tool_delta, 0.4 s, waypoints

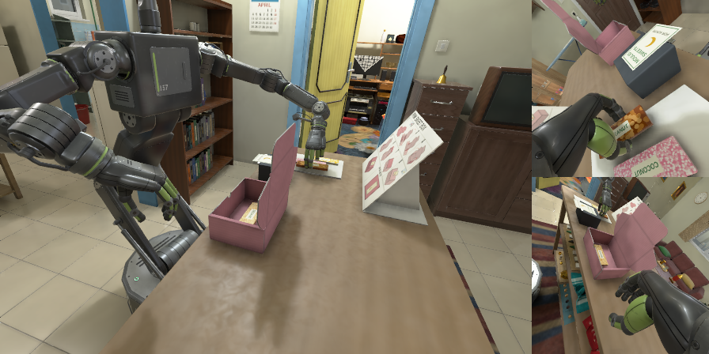R -213 314 438, 8 100 4, 89 -9 45, 31, tips 15 23 124, 21 70 125, 4 70 125, -13 70 121, -27 72 109. L 205 428 988, 5 100 -2, 31 0 95, 40, tips 14 -18 125, 24 -73 126, 6 -73 125, -10 -41 57, -21 -40 52. Base. Camera 1240, 2 45 89, 100 -5 0

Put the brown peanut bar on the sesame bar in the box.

R500500500500500500499t500500500i500500500m500499500l500499500 L524467425504498473485t501486498i499508499m500506498r500500499l500500500 B500500500
